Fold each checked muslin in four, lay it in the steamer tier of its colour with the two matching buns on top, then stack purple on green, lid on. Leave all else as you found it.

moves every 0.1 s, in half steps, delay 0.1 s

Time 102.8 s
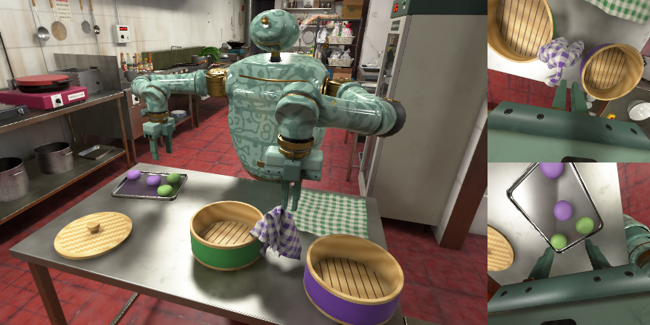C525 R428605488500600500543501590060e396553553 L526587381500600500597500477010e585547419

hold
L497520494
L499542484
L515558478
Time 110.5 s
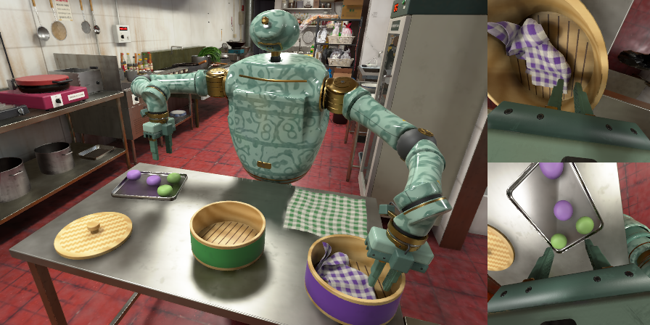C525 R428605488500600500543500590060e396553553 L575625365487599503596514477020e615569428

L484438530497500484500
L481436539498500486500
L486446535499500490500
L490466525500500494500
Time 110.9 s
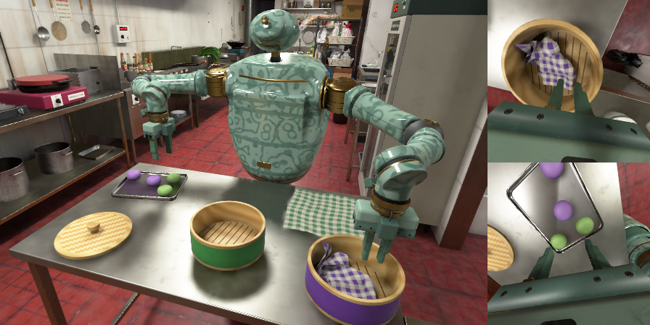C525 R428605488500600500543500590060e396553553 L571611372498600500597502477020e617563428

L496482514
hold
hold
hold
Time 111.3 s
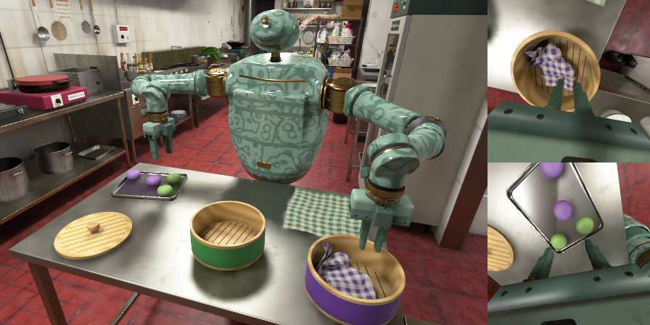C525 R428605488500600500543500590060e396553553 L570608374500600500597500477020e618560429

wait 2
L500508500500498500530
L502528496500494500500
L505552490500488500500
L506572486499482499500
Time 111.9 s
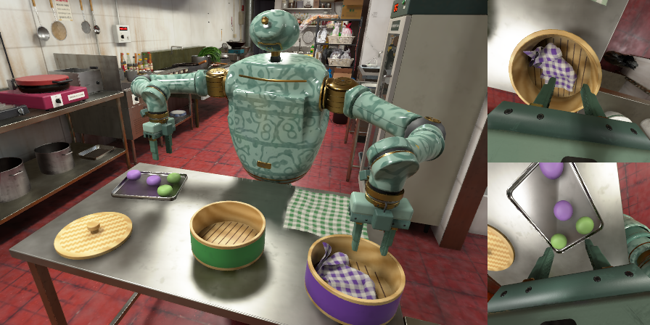C525 R428605488500600500543501590060e396553553 L571612374499600500598501480050e617563429

L505578487499482499500
L503566492500488500500
L502552496
L500542500
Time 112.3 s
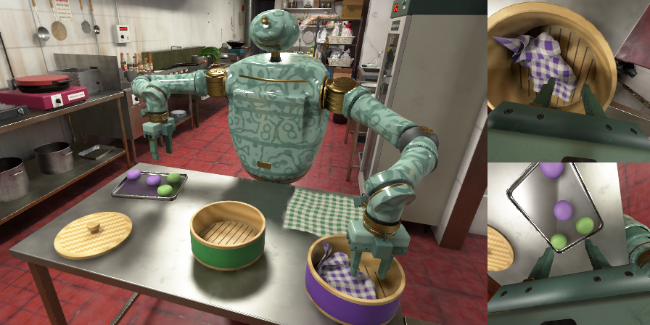C525 R428605488500600500543500590060e396553553 L571628371500600501600500491050e615569429

L501532501
L500516500
L500506500
L500502500
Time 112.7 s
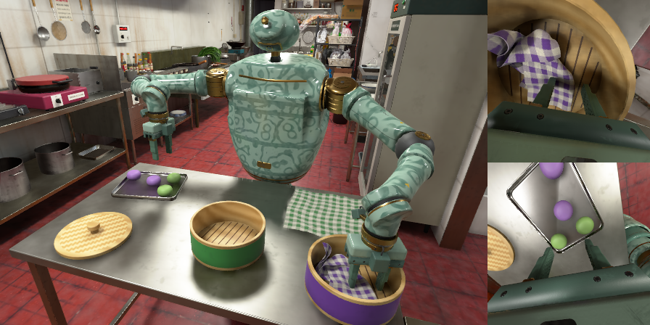C525 R428605488500600500543501590060e396553553 L571634371500600500600500491050e614571429

L501504501
hold
L501504501500500500483
hold
L501504504500500497468
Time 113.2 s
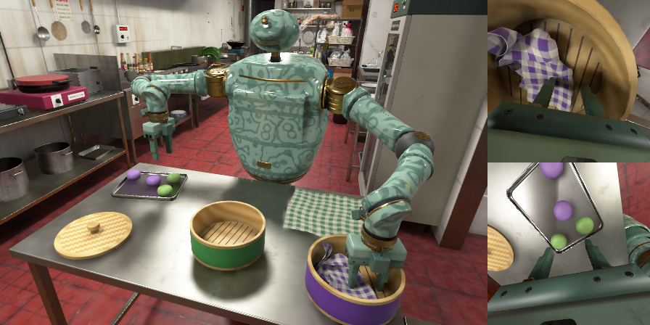C525 R428605488500600500543501590060e396553553 L571634371499600500600501491035e614571429

hold
L503506503500500500491
L501506504500500500491
L503506506501500499495
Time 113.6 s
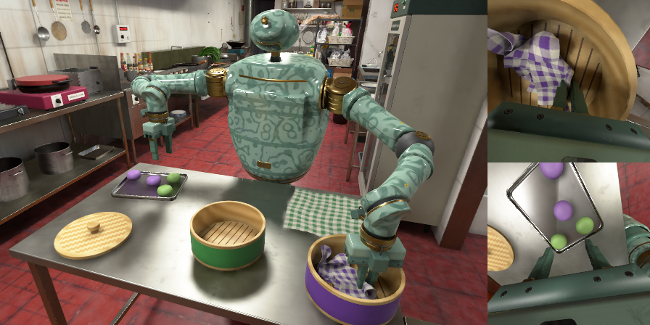C525 R428605488500600500543501590060e396553553 L571634371500600500600500491010e615571429

L503506503501500499495
hold
hold
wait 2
L499484501
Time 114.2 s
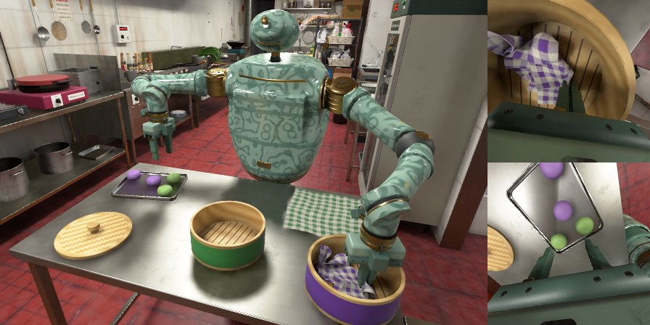C525 R428605488500600500543501590060e396553553 L571634372500600500600500491003e615571429

L494466503
L490450501499498499500
L489440502
L487434501
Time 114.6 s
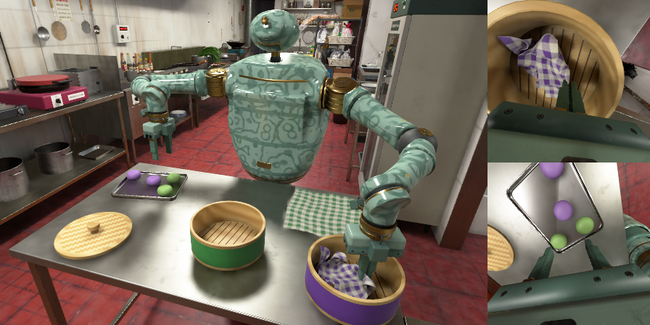C525 R428605488500600500543501590060e396553553 L569624372501600499600499492003e615567428

L486430499
L485424498
L483420499
L482416498
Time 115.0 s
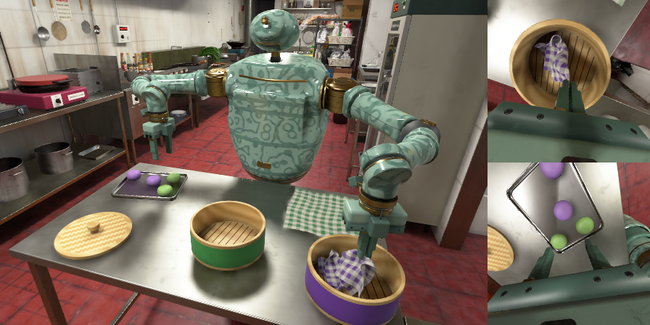C525 R428605488500600500543500590060e396553553 L566608372500600499600499492003e613560426

L483418496
L487432498
L489448499
L494472500
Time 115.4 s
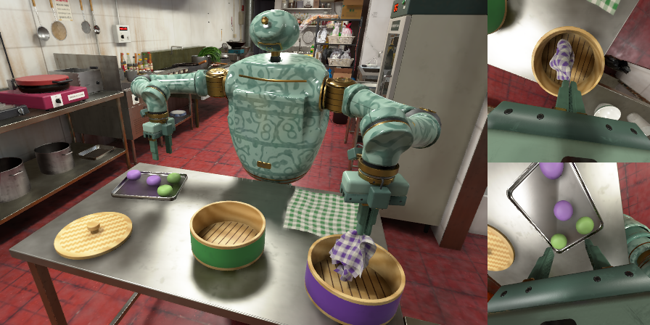C525 R428605488500600500543500590060e396553553 L563593371500600500600500492003e610553424

hold
hold
hold
hold
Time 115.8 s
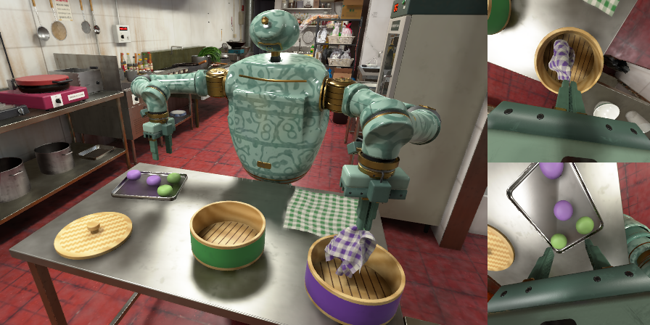C525 R428605488500600500543500590060e396553553 L563592371501600500600499492003e610552424

hold
hold
hold
hold
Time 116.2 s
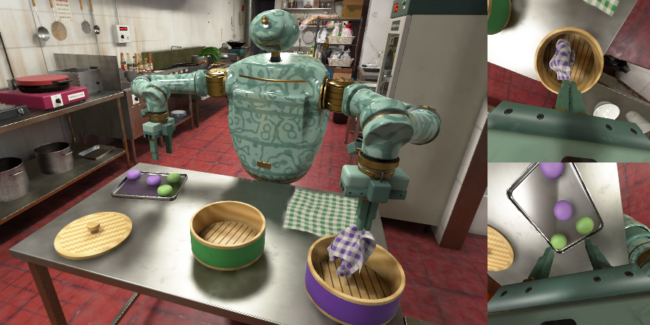C525 R428605488500600500543501590060e396553553 L563592371501600500600499492003e610552424

hold
hold
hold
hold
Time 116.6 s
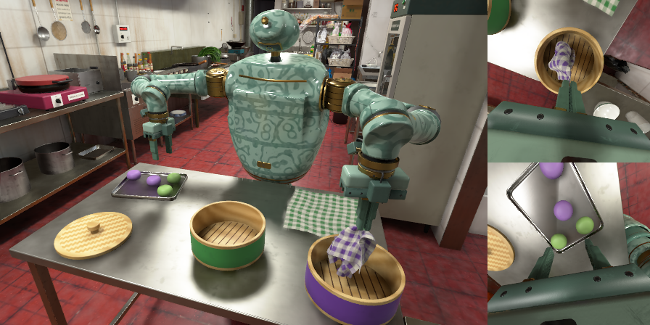C525 R428605488500600500543501590060e396553553 L563592371501600500600499492003e610552424

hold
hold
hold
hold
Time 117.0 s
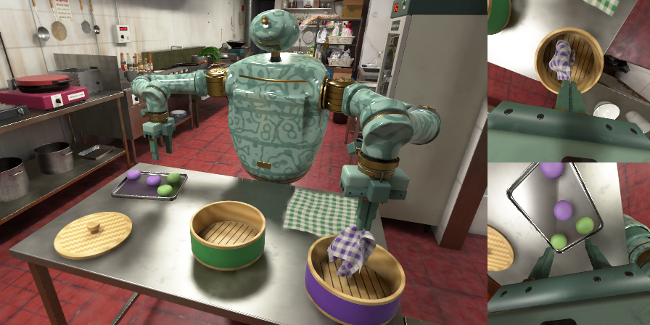C525 R428605488500600500543501590060e396553553 L563592371501600500600499492003e610552424

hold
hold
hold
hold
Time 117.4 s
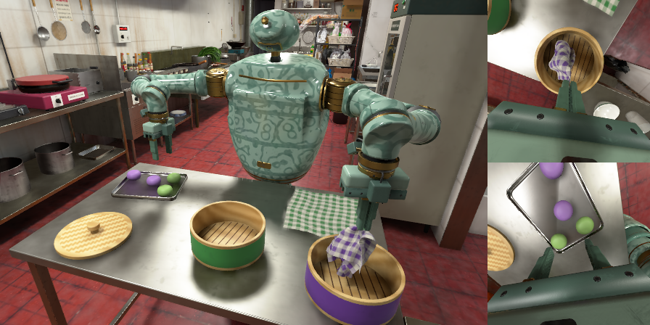C525 R428605488500600500543500590060e396553553 L563592371501600500600499492003e610552424

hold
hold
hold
L489512497
L476526495
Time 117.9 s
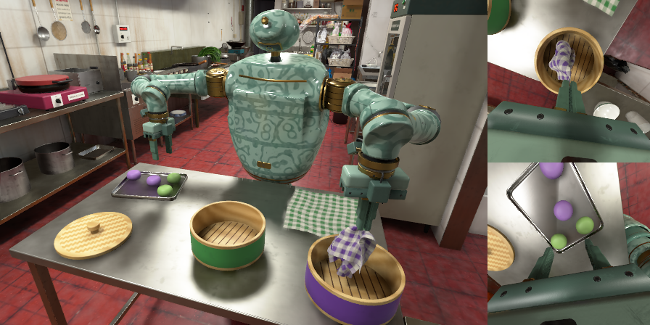C525 R428605488500600500543501590060e396553553 L562593371500600500600500492003e609553424

L468534491
L468536491501500501500
L478538493501500504500
L490542495500500506500
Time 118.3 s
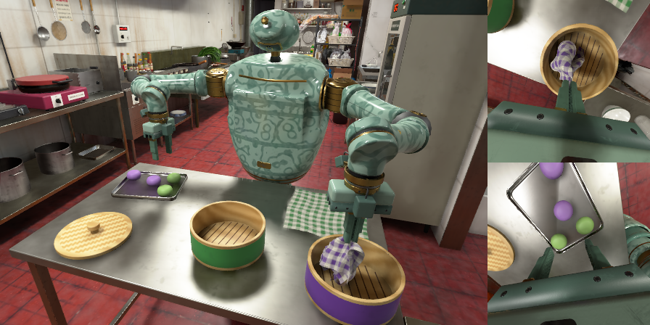C525 R428605488500600500543500590060e396553553 L555601369499600501600501492003e603557422

L506542497500500508500
L514540498501500510500
L520536498501500510500
L523534501500500508500
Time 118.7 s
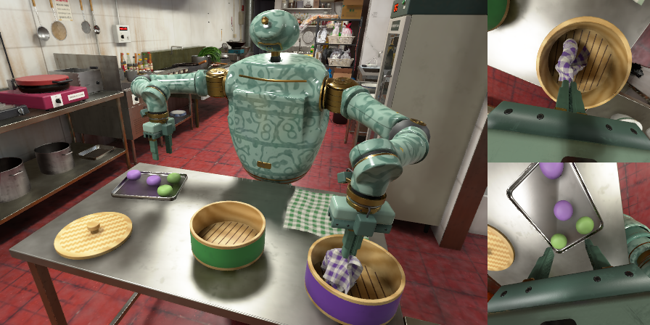C525 R428605488500600500543501590060e396553553 L558610368493600501599507492003e606562424

L525532501500500508500
L528532499499500511500
L530532497499500511500
L528530499501500510500
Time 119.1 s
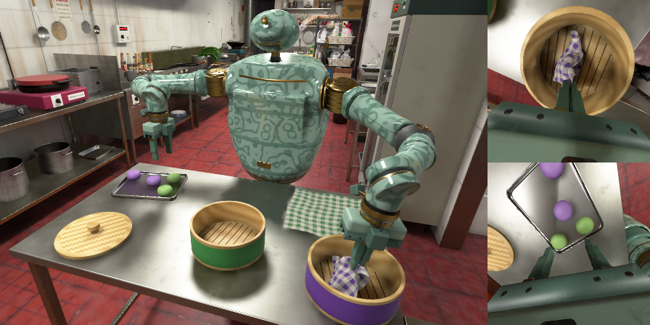C525 R428605488500600500543501590060e396553553 L564617368485599501599515492003e612566427

L528530499502498509500
L528530499501500507500
L528530499500500506500
L530530500500500506500
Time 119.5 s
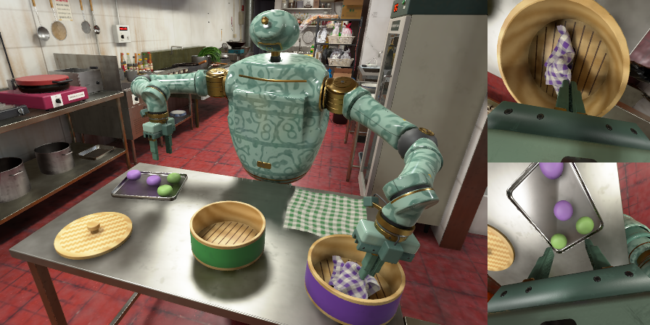C525 R428605488500600500543500590060e396553553 L569624367481598502598520492003e615568429

L528528499501500507500
L526526498500500506500
L516516499
hold
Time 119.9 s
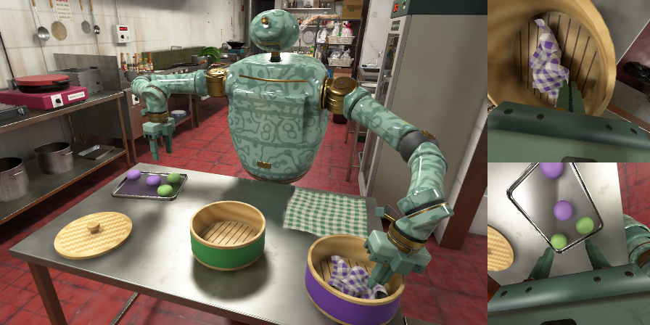C525 R428605488500600500543500590060e396553553 L575630367476597502597524492003e618571431

hold
hold
L500478500
L500452500
L499422501
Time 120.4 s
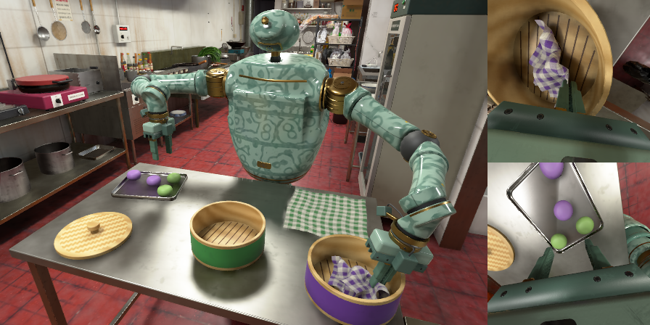C525 R428605488500600500543500590060e396553553 L575625367477597502597524492003e619569431

L499404501
L501396501501500501500
L501396501
L500394500
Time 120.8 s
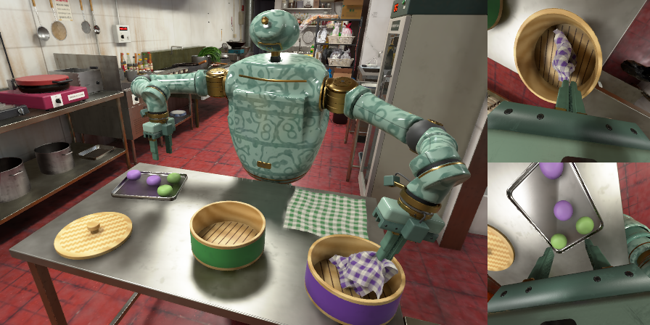C525 R428605488500600500543500590060e396553553 L575603367476597502597524492003e620561430

L497394503
L484402512
L468412527500500497500
L445436544500500494500
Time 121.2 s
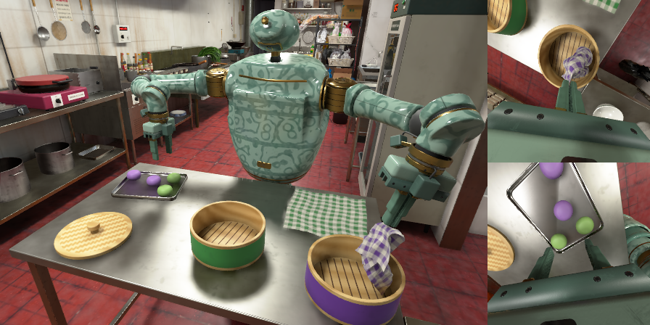C525 R428605488500600500543500590060e396553553 L571582370477597502597523492003e619551428

L429466556500500492500
L422484563500500492500
L420494564499500493500
L419498565499500493500
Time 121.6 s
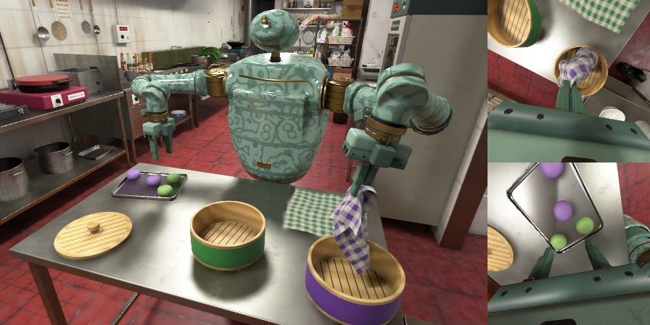C525 R428605488500600500543500590060e396553553 L555577382483599501598517492003e616548427

L418500564502500493500
L418500564502500493500
L417498567500500492500
L419498565499500493500
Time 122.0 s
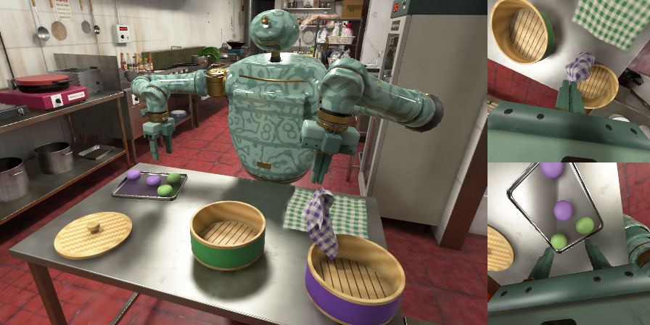C525 R428605488500600500543500590060e396553553 L537577396489599501599511492003e606544423

L419498565500502494500e438486486
L419498565500502494500e428484487
L419496563499500493500e424480491
L420496564499500493500
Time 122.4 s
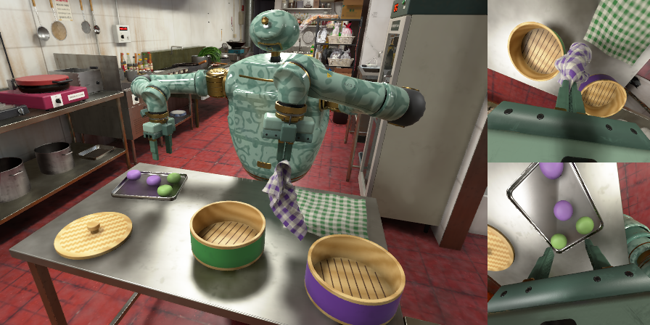C525 R428605488500600500543500590060e396553553 L519577410495600500600505492003e591540420

L423496561499500493500
L440498549500500494500
L457498536500500497500
L479498519
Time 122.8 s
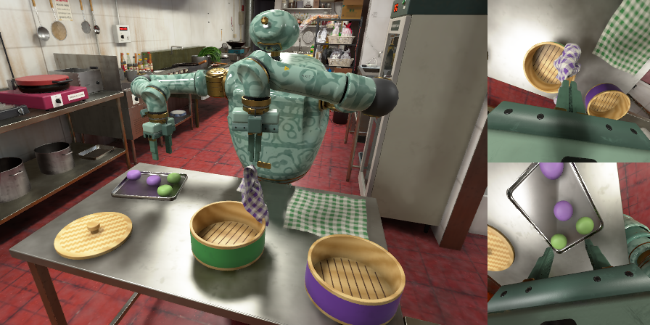C525 R428605488500600500543500590060e396553553 L505576421500600500600500492003e577535421

L494498505
hold
hold
hold
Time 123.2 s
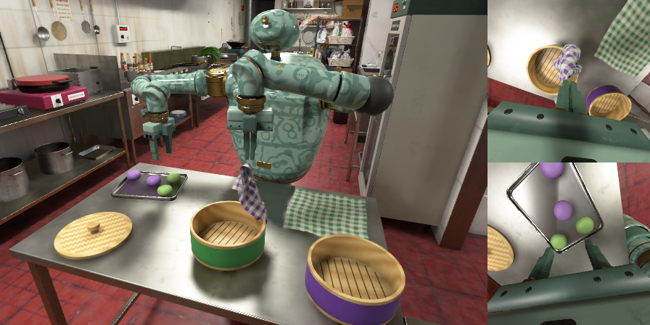C525 R428605488500600500543500590060e396553553 L504576422499600500600501492003e576535421

B498499501
B492495504
B484489509
B476483514
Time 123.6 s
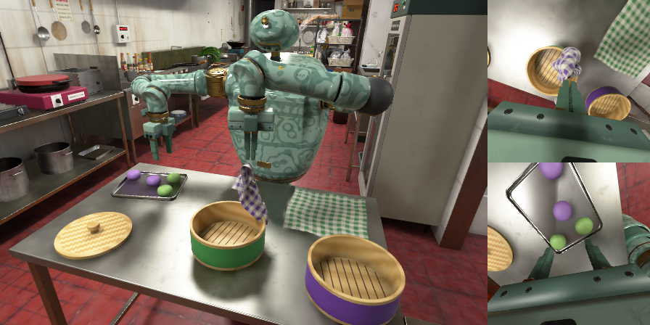C525 R428605490500600500542500591060e395553556 L505576425499600500600501493003e577535426

B469479518
B464475521
B460473523
B458472523
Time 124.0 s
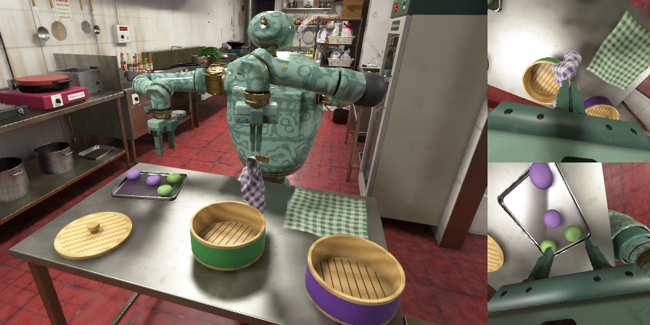C525 R428605502500600500536500593060e391553565 L510576441499600500600501499003e581535447

B459472523
B462473522
B465475520
B470479517
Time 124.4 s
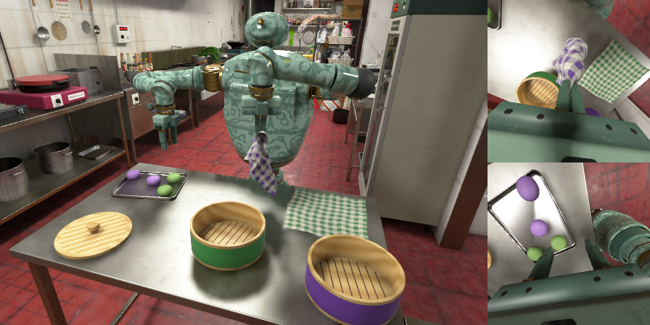C525 R427605515500600499530501595060e387553575 L513576461499600500600501506003e584535470

B476484513
B484490509
B493496504
hold
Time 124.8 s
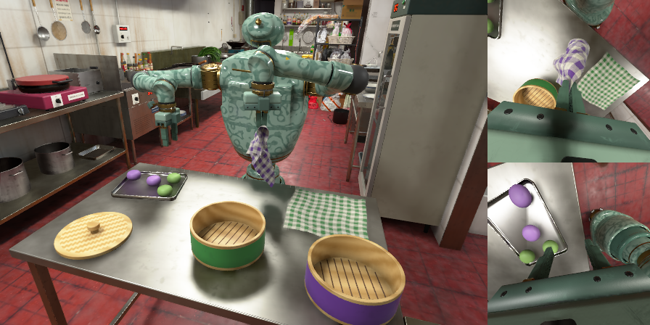C525 R427605521500600499527501596060e384553580 L514576469499600499600501509003e584535480

hold
hold
hold
hold
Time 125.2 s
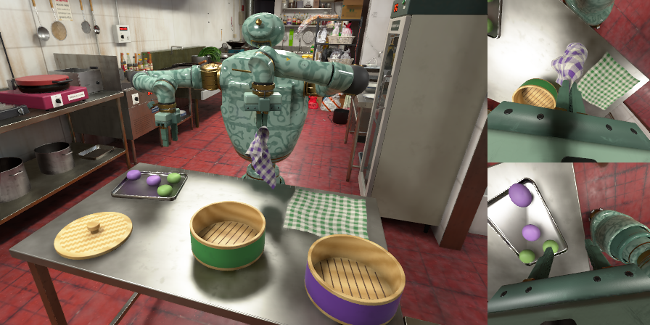C525 R427605521500600500527501596060e385553580 L514576468499600500600501509003e584535480

hold
hold
hold
hold
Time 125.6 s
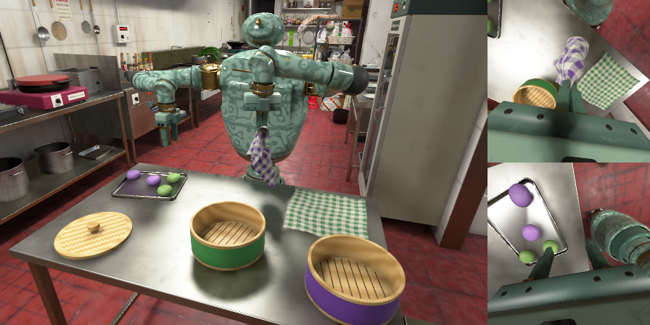C525 R427605521500600500527500596060e385553580 L514576468499600500600501509003e584535480

hold
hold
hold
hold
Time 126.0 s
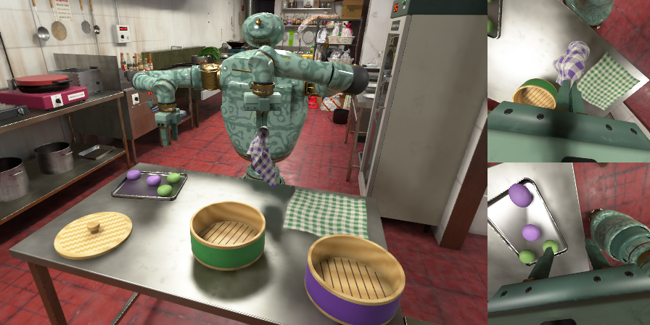C525 R427605521500600500527500596060e385553580 L514576468499600500600501509003e584535480

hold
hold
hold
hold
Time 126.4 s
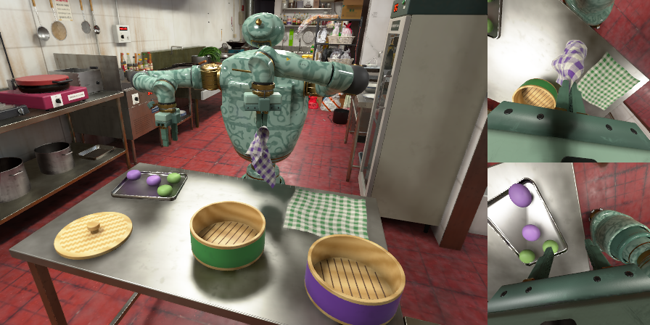C525 R427605521500600500527500596060e385553580 L514576468499600500600501509003e584535480

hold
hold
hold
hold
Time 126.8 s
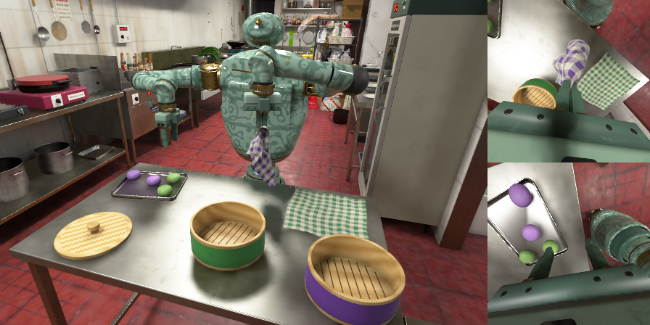C525 R427605521500600500527500596060e385553580 L514576468499600500600501509003e584535480

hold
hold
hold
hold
